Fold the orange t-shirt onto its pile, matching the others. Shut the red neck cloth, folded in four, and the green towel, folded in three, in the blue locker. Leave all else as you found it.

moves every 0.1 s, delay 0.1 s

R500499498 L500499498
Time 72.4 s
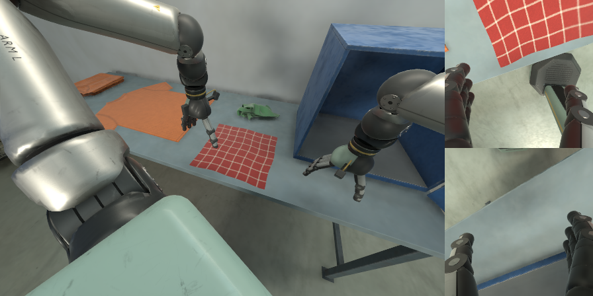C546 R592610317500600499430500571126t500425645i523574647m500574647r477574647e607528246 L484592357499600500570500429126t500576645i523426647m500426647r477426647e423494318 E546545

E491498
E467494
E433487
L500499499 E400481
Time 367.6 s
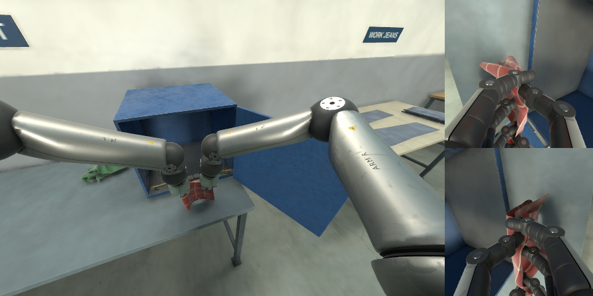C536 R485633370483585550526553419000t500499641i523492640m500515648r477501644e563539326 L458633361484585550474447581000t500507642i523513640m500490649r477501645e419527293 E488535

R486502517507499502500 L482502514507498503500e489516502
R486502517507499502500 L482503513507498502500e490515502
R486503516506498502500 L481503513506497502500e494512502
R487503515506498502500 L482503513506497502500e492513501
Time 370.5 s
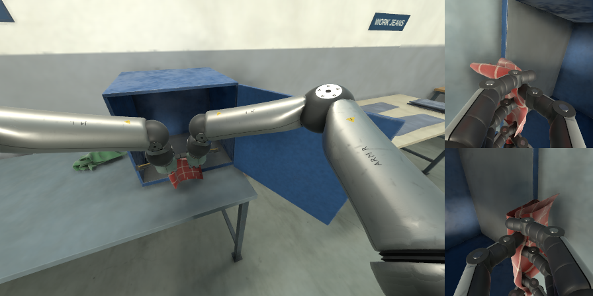C536 R472611383476574562527567431000t500499641i523492640m500515649r477501644e558531324 L445611373476574563473433569000t500507642i523513640m500490649r477501645e410523288 E488535

R502499500e501506499 Le499506498
Re500504499
hold
hold
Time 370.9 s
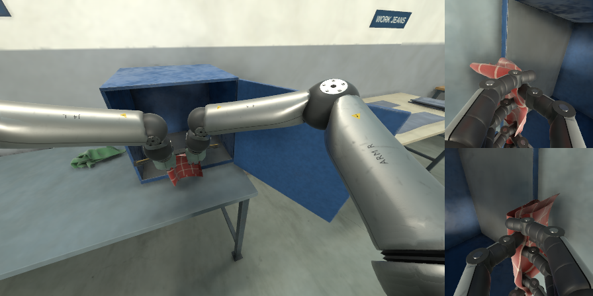C536 R472607383476574562527567431000t500499641i523492640m500515649r477501644e558528323 L445607373476574563473433569000t500507642i523513640m500490649r477501645e410521287 E488535

R503500500 L498499499
hold
hold
hold
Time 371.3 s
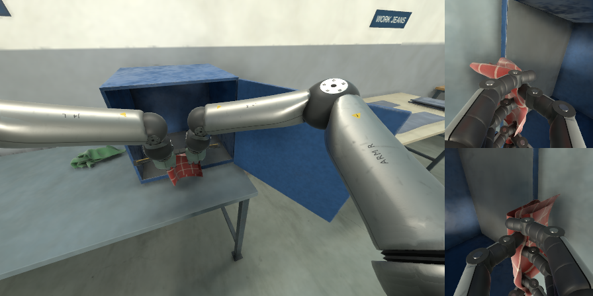C536 R472607384476575562527567431000t500499641i523492640m500515649r477501644e558529323 L445607373476574563473433569000t500507642i523513640m500490649r477501645e410521287 E488535

hold
R503501500 L498501499
R503502501 L498502499
R502504502 L497504500
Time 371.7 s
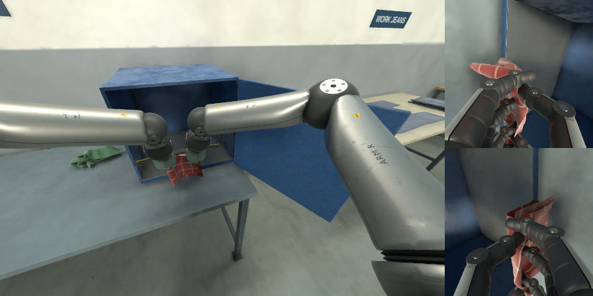C536 R472608384476575562527567431000t500499641i523492640m500515649r477501644e558529323 L445608374476574563473433569000t500507642i523513640m500490649r477501645e410521287 E488535

R502506503500500501500 L497505502
R502507504 L497506503
R502507506 L497507504
R500506506501501500500 L496507504
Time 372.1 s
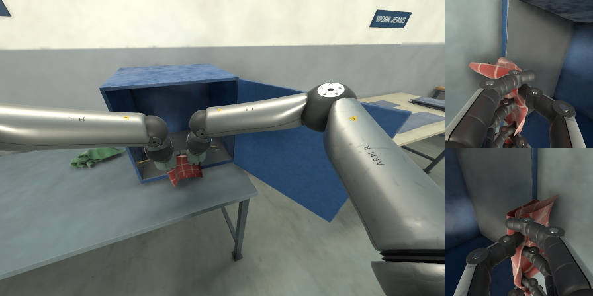C536 R471611385475574562527567431000t500499641i523492640m500515649r477501644e558531324 L445611375476574563473433569000t500507642i523513640m500490649r477501645e410523289 E488535

R500506506 L495506505
R500505507 L494505506
R500505508 L495504506
R500503507 L495503505
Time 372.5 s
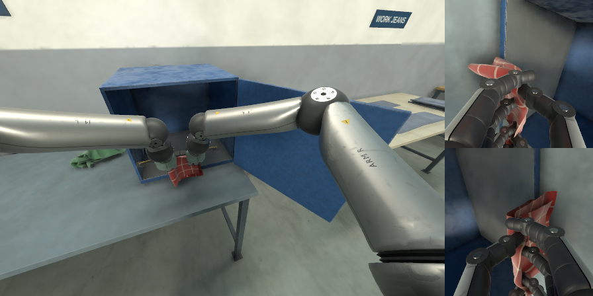C536 R470614389476574563526567431000t500499641i523492640m500515649r477501644e556533325 L443614379476574563473433569000t500506642i523513640m500490649r477501645e411525290 E488535

R501502506 L496502504
R502501504 L496501502
R502500503 L497500501
hold
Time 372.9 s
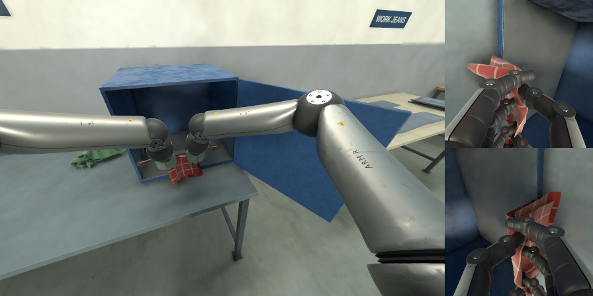C536 R469614390476574563526567431000t500499641i523492640m500515649r477501644e555534325 L443614380476574563473433569000t500506642i523513640m500490649r477501645e411527290 E488535

R503500500
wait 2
R502500502 L497499500
R501500504 L496500502
R500501506 L495501504
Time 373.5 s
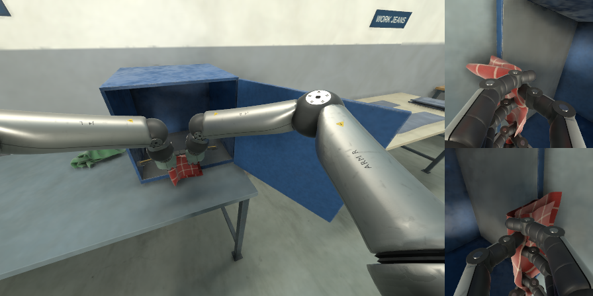C536 R469614391476574563526567431000t500499641i523492640m500515649r477501644e554535325 L442614381476574563473433569000t500506642i523513640m500490649r477501645e411527290 E488535

R500502508 L494501507
R499503510499500499500 L493501508499500500500
R498503511 L493502509
R498503511 L493503510
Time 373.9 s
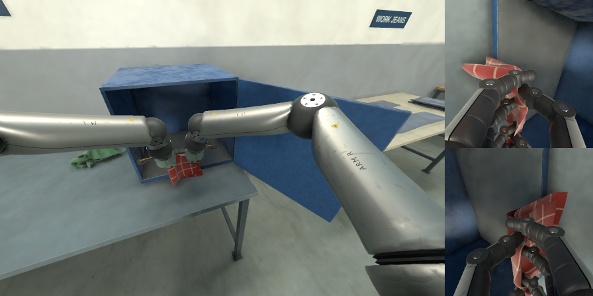C536 R467616395476575562527566430000t500499641i523492640m500515649r477501644e551537325 L440615385476575562473434570000t500506642i523513640m500490649r477501645e411528291 E488535

R499504511499501500500 L493504510
R499504511 L493503509499500500500
R498504511 L493504509
R499505511499500499500 L493505509499499500500
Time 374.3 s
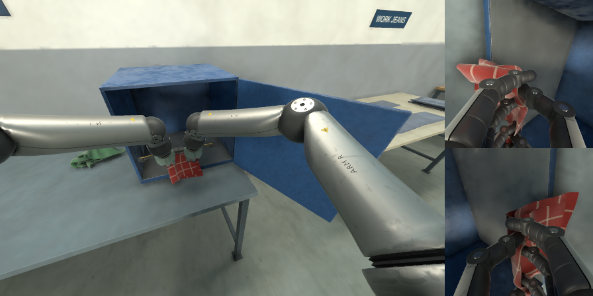C536 R465618400476575561527566429000t500499641i523492640m500515649r477501644e547539325 L439617390477576561473435571000t500506642i523513640m500490649r477501645e413531293 E488535

R499506511 L493505509
R499506511 L493505510499500500500
R500506511499501500500 L494506509
R500507510 L494507508499499500500
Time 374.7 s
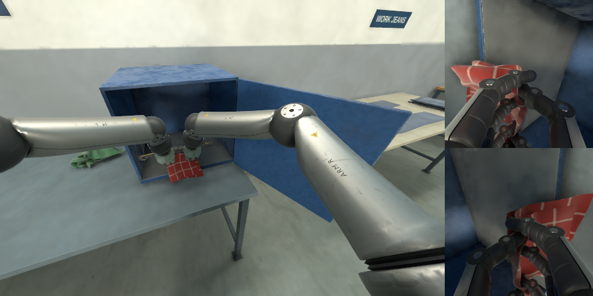C536 R463620404476576560528564429000t500499641i523492640m500515649r477501644e542543325 L437620394477577560473436572000t500506642i523513640m500490649r477501645e415534294 E488535

R500507510 L494507508
R500506508500500499500 L494506507499500500500
R501505506 L495504504
R502503504 L496502502
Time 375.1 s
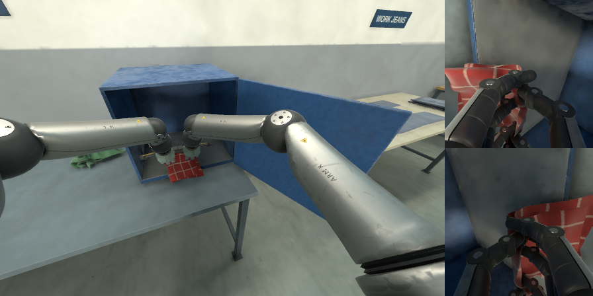C536 R462623408477577559528563428000t500499641i523492640m500515649r477501644e538546324 L435623398477578559473437573000t500506642i523513640m500490649r477501645e416537296 E488535

R503501503499501500500 L497501501
hold
hold
hold
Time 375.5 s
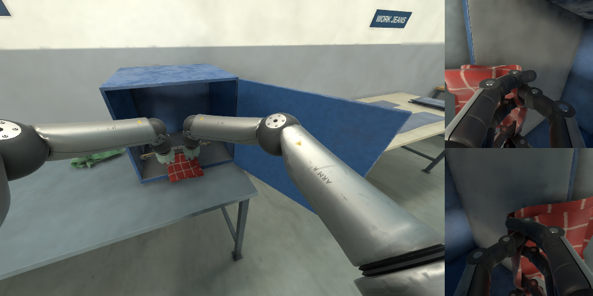C536 R462624409477578558528563427000t500499641i523492640m500515649r477501644e537547324 L435624399477578559473437573000t500506642i523513640m500490649r477501645e417538296 E488535

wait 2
R503501501 L497501500
R503503502 L497503501500499500500
R503505504 L496505501
R502506505 L496506502
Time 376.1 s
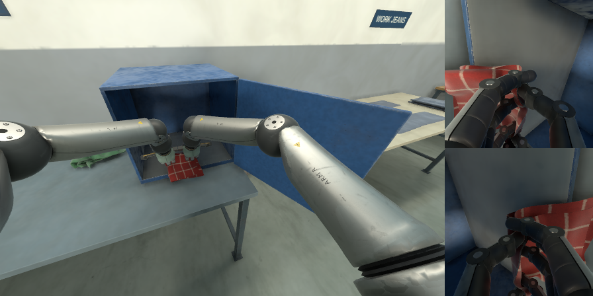C536 R461626410477578558528563427000t500499641i523492640m500515649r477501644e536548324 L435625399477578559473437573000t500506642i523513640m500490649r477501645e417539297 E488535

R502507505 L495507504
R502508505 L495508504500499500500
R502509506501501499500 L495509504
R502509506 L495509504e501517503
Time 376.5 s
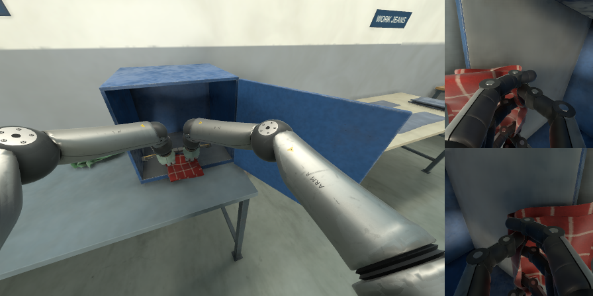C536 R460630412478578559528563427000t500499641i523492640m500515649r477501644e533552323 L434630402477578558472437573000t500506642i523513640m500490649r477501645e419542298 E488535

R502507505 L495507504501499500500
R502505505 L495506503
R503504503 L496503501
R504502501 L497502499
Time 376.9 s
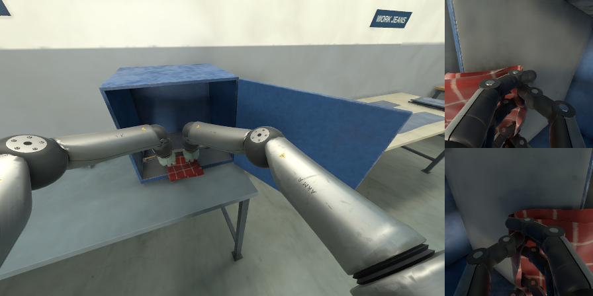C536 R460632414478578559528563428000t500499641i523492640m500515649r477501644e530555322 L433632404477578559472437572000t500506642i523513640m500490649r477501645e419546299 E488535

R505500501 L497501499
hold
hold
R504499500
hold
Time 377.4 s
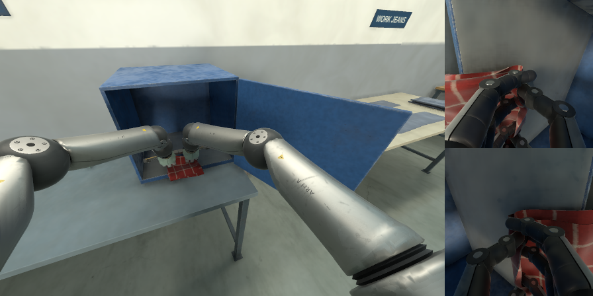C536 R460633414478578559528563428000t500499641i523492640m500515649r477501644e529555322 L433633404477578559472437572000t500506642i523513640m500490649r477501645e419547299 E488535

hold
B503500500
B511500500
B522500500
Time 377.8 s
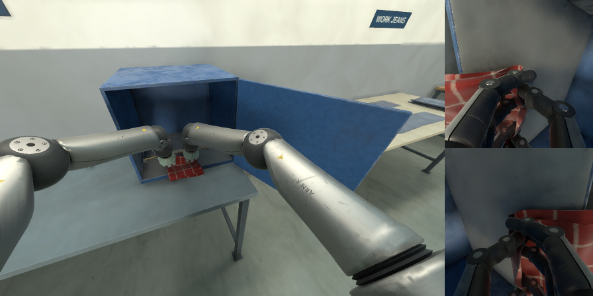C536 R459632415478577559528563428000t500499641i523492640m500515649r477501644e529556323 L433632405477577559472436572000t500506642i523513640m500490649r477501645e419547299 E488535

B531500500
B538500500
B542500500
B544500500
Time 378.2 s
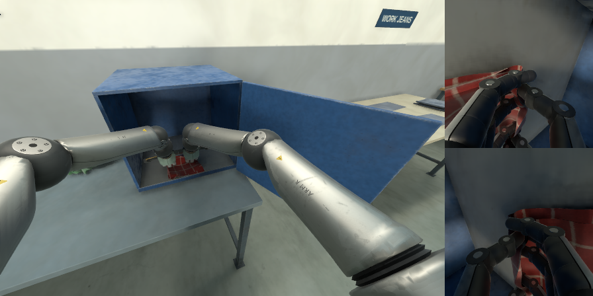C536 R460633415478578559528563428000t500499641i523492640m500515649r477501644e529556319 L433633404477578559472437572000t500506642i523513640m500490649r477501645e420547296 E488535

B542500500
B539500500
B534500500
B525500500
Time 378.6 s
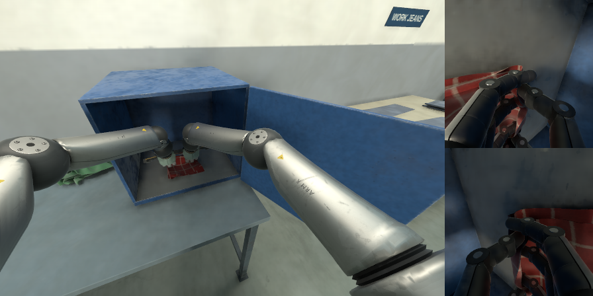C536 R460633414478578559528563427000t500499641i523492640m500515649r477501644e530555321 L433633404477578559472437572000t500506642i523513640m500490649r477501645e419547298 E488535

B516500500
hold
hold
hold
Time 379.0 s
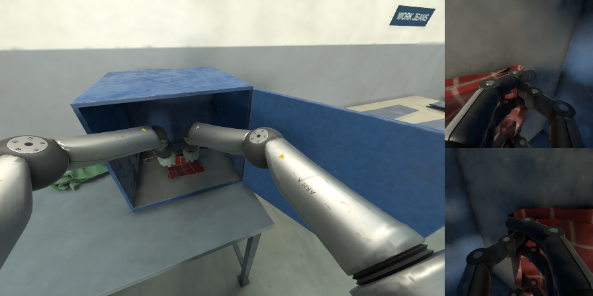C536 R460632414478578559528563428000t500499641i523492640m500515649r477501644e530555322 L433633404477577559472437572000t500506642i523513640m500490649r477501645e419546298 E488535

hold
hold
hold
hold
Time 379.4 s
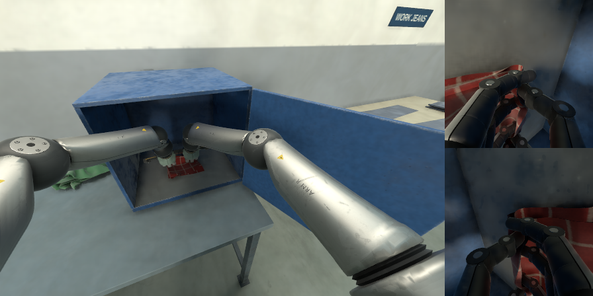C536 R460633414478578559528563428000t500499641i523492640m500515649r477501644e529555322 L433633404477578559472437572000t500506642i523513640m500490649r477501645e420547299 E488535

hold
hold
hold
R502499499500500500500 L501499499500500500500
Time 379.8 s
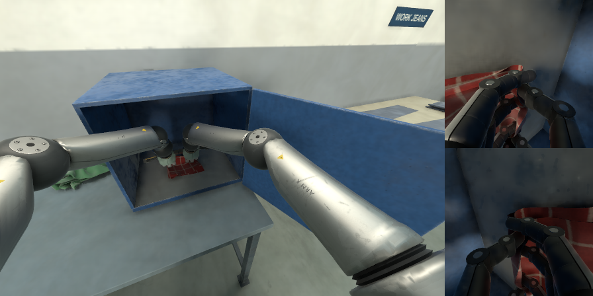C536 R460633414478578559528563428000t500499641i523492640m500515649r477501644e529555322 L433633404477577559472437572000t500506642i523513640m500490649r477501645e419547299 E488535

R503498499 L503498500
R506498500 L504497500
R508497501 L504497500
R509497501 L505497501
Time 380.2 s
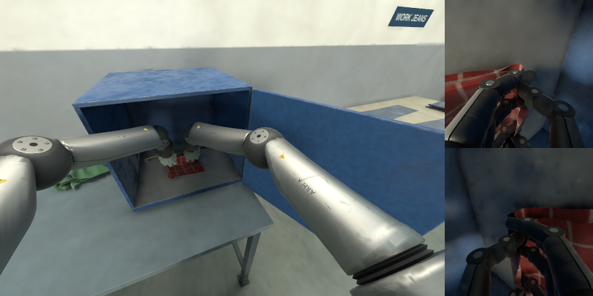C536 R461632415478578559528563428000t500499641i523492640m500515649r477501644e531555323 L435632405478578559472437572000t500506642i523513640m500489649r477501645e421547299 E488535

R510497502 L506497501
R510498502 L507497501
R510498502 L507498502
R510498502 L506498502500500500500
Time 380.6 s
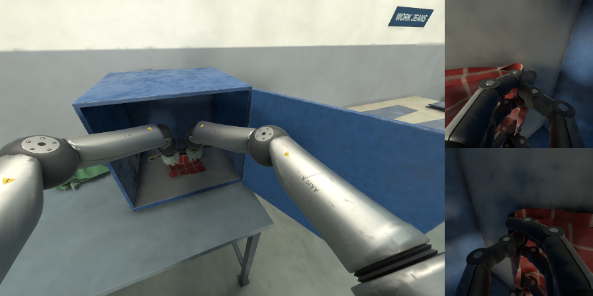C536 R464632416478578559528563428000t500499641i523492640m500515649r477501644e533554324 L438632406477578559472437572000t500506642i523513640m500489649r477501645e424547300 E488535

R510499502 L506498501
R509499502 L506499501
R510499502 L506500502
R510500503 L506500502
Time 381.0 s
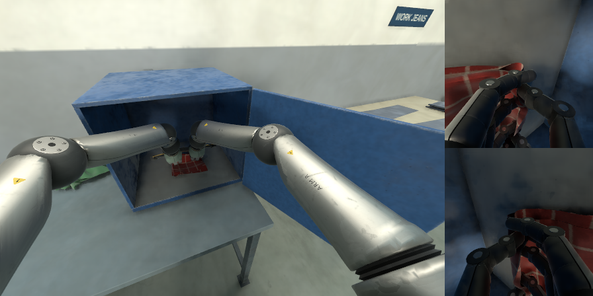C536 R467632417478578559528563428000t500499641i523492640m500515649r477501644e536553324 L441632407478578559472437572000t500506642i523513640m500489649r477501645e427548301 E488535

R510500503 L507500502
R508500502 L505499501
R507500501 L504500500
R506500501 L502499500
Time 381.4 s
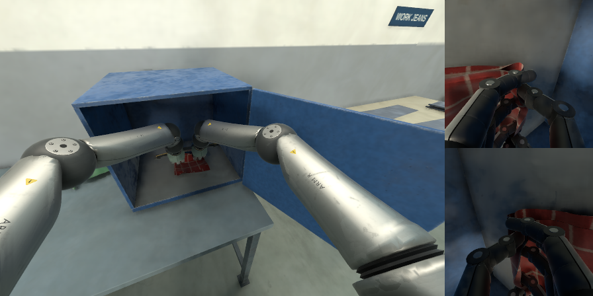C536 R469632419477578559528563428000t500499641i523492640m500515649r477501644e538553325 L444632409478578559472437572000t500506642i523513640m500489649r477501645e430549302 E488535

L501499500
hold
hold
L499499498
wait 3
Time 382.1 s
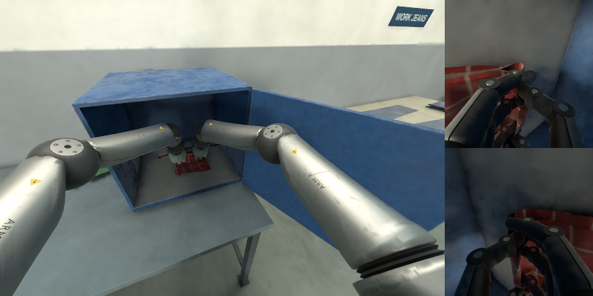C536 R470632419478578559528563428000t500499641i523492640m500515649r477501644e538554325 L444632409478578559472437572000t500506642i523513640m500489649r477501645e431550302 E488535

Le499512502
Le496516501
L498499498e496516501
R502499499 Le496516500
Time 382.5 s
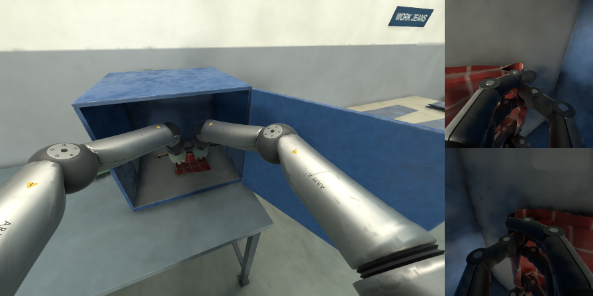C536 R470632419478578559528563428000t500499641i523492640m500515649r477501644e538554325 L444632409478578559472437573000t500506642i523513640m500489649r477501645e428554302 E488535

Le496517501
Rt500517489i500501501m500477491r500492496 L498499499t500481489i500499500m500521490r500511494e498515501
Rt500505496i500511504m500488494r500502499 Lt500493495i500488504m500510494r500500498
R503499501500500501500t500485502i500523506m500503497r500517502 L497498499t500511501i500476505m500493497r500485500
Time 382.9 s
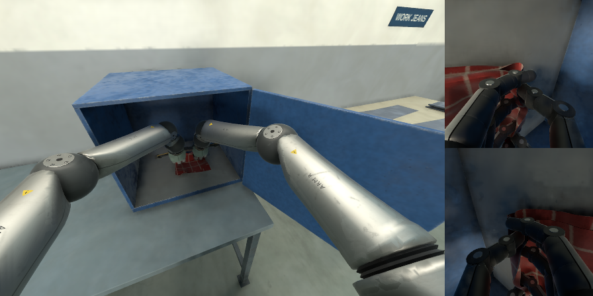C536 R470632419477578559528563428000t500498641i523497642m500515648r477502644e538554325 L444632409478578559472437573000t500506641i523508641m500488649r477499645e426559302 E488535

R504498502t500473504i500528506m500512498r500525502 L496497500t500522503i500465506m500486498r500479501
R503498503t500471504i500524503m500514499r500525502 L496497502t500525504i500470504m500483498r500479501
R499498503i500519502m500512500r500515501 L497498503t500517503i500479502m500487500r500481501
R498499503t500491501i500510500m500505500r500506500 L498498503t500508501m500494500r500489501
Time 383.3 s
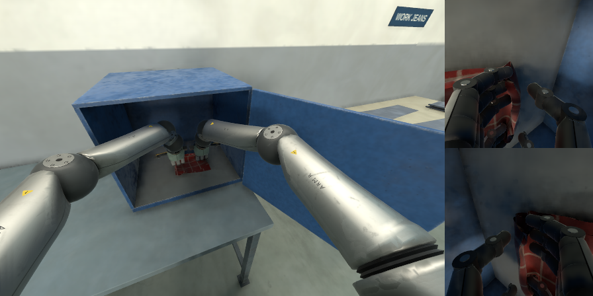C536 R471632421477578559528563428035t500473645i523523646m500526646r477526647e537555325 L442632410477578559472437573035t500527645i523477646m500474646r477478646e427559302 E488535

R498498504i500504500m500501500r500501500 L498498504i500496500m500499500
R498498504501501500500 L499498505501500501500
R498498504t500501500 L498499505
R499499504 L498499504
